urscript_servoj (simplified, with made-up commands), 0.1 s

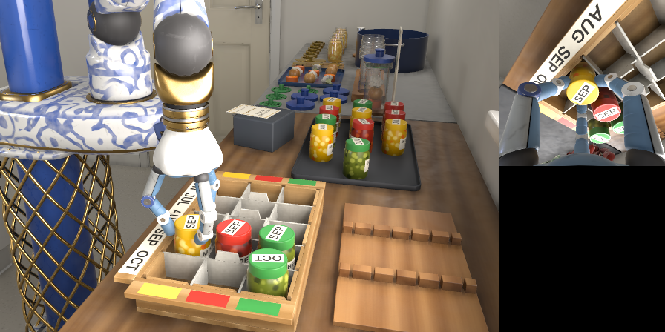R joints 40 49 -21 82 19 52 -81, 387 -442 77, 0 -1 -100, 96 26 0, 42, tips 0 -28 146, 27 14 146, -25 14 146. Torso joints 581. Base. Camera 612 -1012 427, -22 89 -39, 97 24 0
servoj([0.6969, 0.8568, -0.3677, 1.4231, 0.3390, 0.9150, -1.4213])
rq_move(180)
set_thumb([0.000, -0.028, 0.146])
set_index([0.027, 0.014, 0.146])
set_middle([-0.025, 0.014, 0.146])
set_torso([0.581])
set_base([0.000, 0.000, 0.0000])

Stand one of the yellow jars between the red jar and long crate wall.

servoj([0.6958, 0.8583, -0.3671, 1.4240, 0.3393, 0.9132, -1.4204])
rq_move(203)
set_thumb([0.000, -0.029, 0.146])
set_index([0.027, 0.015, 0.146])
set_middle([-0.026, 0.014, 0.146])
set_base([0.000, 0.000, -0.0001])
